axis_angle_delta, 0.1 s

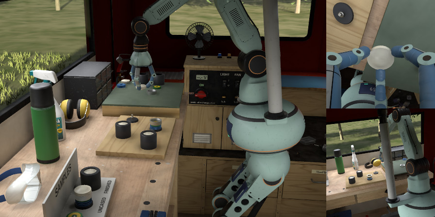R 449 82 145, 0 -1 -100, -16 -99 1, 40, tips 0 -28 146, 25 14 146, -24 14 146. Base. Camera 184 1693 609, 10 -94 -33, -99 -11 0

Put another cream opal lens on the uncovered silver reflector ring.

position: -2.1 4.7 0.2; rotation: 0.70 0.72 -0.05 0.4; gripper: 2.5; thumb: 0.0 0.8 -0.3; index: -0.9 -0.5 -0.3; middle: 1.0 -0.5 -0.4
base: 0.0 0.0 0.0
